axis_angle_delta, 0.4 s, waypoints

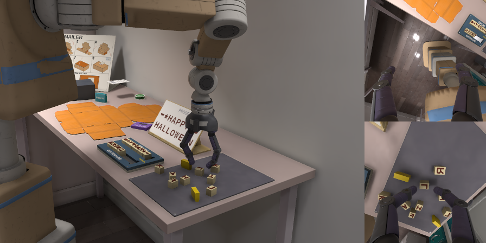R 331 -414 42, 0 0 -100, 1 -100 0, 35, tips 0 -26 146, 0 26 147. L 282 202 368, 0 0 -100, 0 -100 0, 126, tips 0 75 146, 0 -74 147. Base. Camera -636 -821 515, 85 41 -32, 44 -90 1

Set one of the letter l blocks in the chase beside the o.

right position: 0.0 0.2 0.0; rotation: -0.54 -0.41 -0.74 0.1; thumb: 0.0 0.0 0.1; index: 0.0 0.0 0.0
left position: 0.0 0.0 0.0; rotation: -0.47 -0.88 -0.05 0.1
base: 0.0 0.0 0.0
